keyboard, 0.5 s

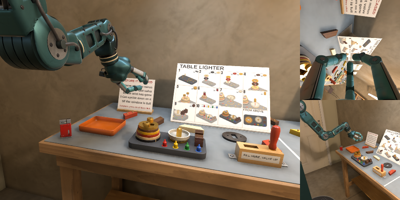R -28 105 713, 68 46 57, 46 -87 15, 18, tips 0 -19 151, 14 8 150, -14 8 150. Base. Camera 300, 1 24 97, 100 -4 0

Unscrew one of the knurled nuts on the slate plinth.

> d50 f30 s72 i15 e46 j25 z11 thumb 0 -3 1 index 5 3 2 middle -5 3 2
